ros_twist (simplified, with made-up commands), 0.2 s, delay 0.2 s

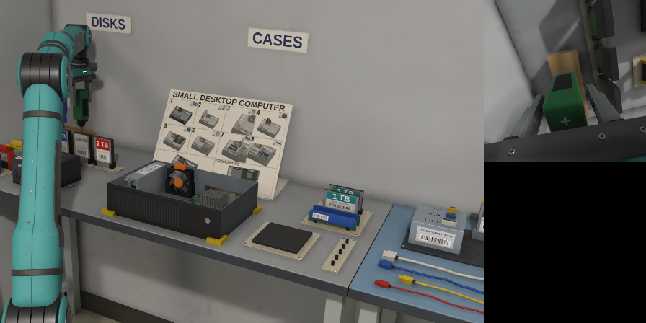R 863 163 985, 0 0 -100, -91 41 0, 63. Base. Camera -974 -510 1430, 94 5 -32, 6 -100 5

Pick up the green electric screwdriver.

twist: {linear: {x: 0.000, y: 0.000, z: 0.000}, angular: {x: 0.00, y: 0.00, z: 0.00}}
gripper: {position: 0.063}
cmd_vel: {linear: {x: 0.000, y: 0.000}, angular: {z: 0.00}}
